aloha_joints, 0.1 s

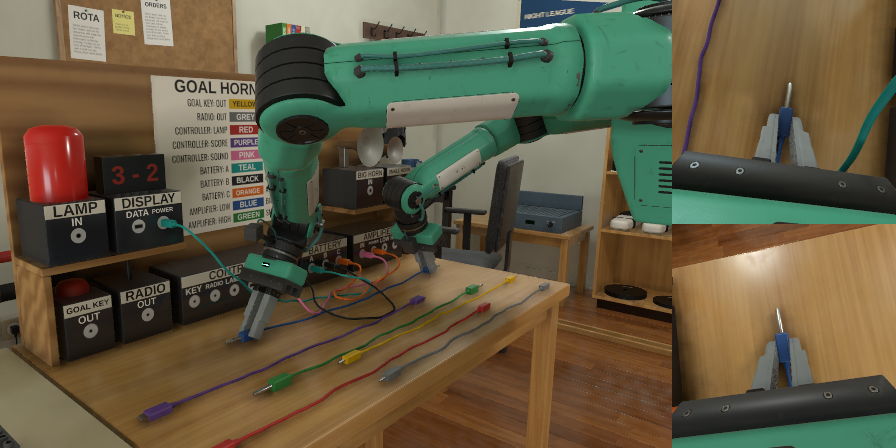R joints 83 14 -113 81 -103 93 -17, 597 -132 15, -1 -50 -87, -100 3 0, 14. L joints 87 43 -120 89 -113 82 -37, 611 398 15, 1 52 -86, 100 -2 0, 14. Torso joints 656. Base. Camera -57 955 359, 64 -74 -19, -76 -65 0
[1.523, 0.742, -2.089, 1.547, -1.969, 1.437, -0.644, 0.13, 1.449, 0.252, -1.978, 1.418, -1.800, 1.618, -0.304, 0.13, 0.656, 0.000, 0.000, 0.000]

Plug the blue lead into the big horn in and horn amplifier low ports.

[1.528, 0.748, -2.089, 1.557, -1.966, 1.444, -0.644, 0.00, 1.454, 0.256, -1.976, 1.430, -1.796, 1.624, -0.298, 0.00, 0.655, 0.000, 0.000, 0.000]
